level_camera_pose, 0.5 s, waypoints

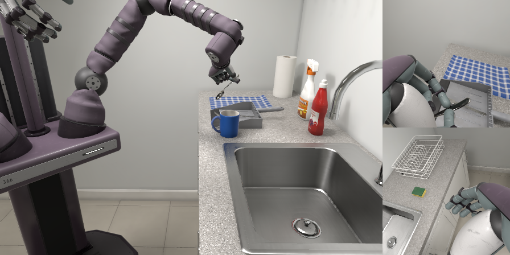R -248 -3 567, 67 66 34, 12 36 -93, 114, tips 15 -24 137, 21 109 141, 4 109 141, -13 110 136, -28 111 118. L 169 260 1088, 57 73 37, 53 1 -85, 0, tips 17 -31 121, 17 -49 123, 7 -37 67, -10 -36 59, -22 -34 54. Camera 1383, 0 39 92, 100 1 0
R438499392567566534512536407114t500500500i500500500m500500500r500500500l500500500 L542565522557573537553501415000t500500500i500500500m500500500r500500500l500500500

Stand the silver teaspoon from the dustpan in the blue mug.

L540564515560570540555500417000t500496499i501504498l500500501
